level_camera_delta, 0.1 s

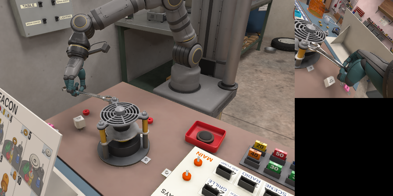R -217 336 574, 6 99 -12, -32 -10 -94, 0, tips 15 29 89, 16 47 91, 5 28 68. Base. Camera 470, -1 52 85, 100 2 0

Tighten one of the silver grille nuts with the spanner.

R508502500500500500501t503520487i505482485m500500500 B500500500
